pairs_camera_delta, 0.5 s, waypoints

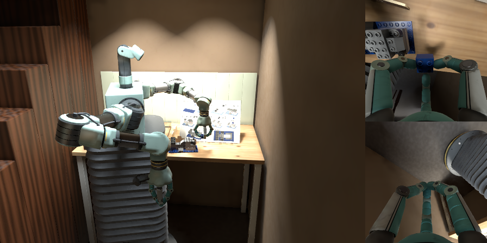R -80 300 1047, 2 94 34, -1 -34 94, 0, tips 0 -6 146, 7 6 146, -6 6 147. L 137 102 1791, 2 94 34, 85 -20 50, 31, tips 0 23 133, 22 -15 133, -18 -10 130. Base. Camera 810, -1 -94 -34

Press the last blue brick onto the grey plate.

R: position x=+0 y=+0 z=+0 rotation rx=+0.0 ry=+0.0 rz=+0.1 thumb thumb_x=+0 thumb_y=+3 thumb_z=-2 index index_x=-5 index_y=-2 index_z=-2 middle middle_x=+4 middle_y=-3 middle_z=-2 | L: position x=-100 y=-19 z=+12 rotation rx=+0.0 ry=-0.5 rz=-0.1 grip=-15 thumb thumb_x=+0 thumb_y=-4 thumb_z=-2 index index_x=-4 index_y=+6 index_z=-3 middle middle_x=+0 middle_y=+0 middle_z=+0 | base forward=+0 left=+0 turn_left=+0.0
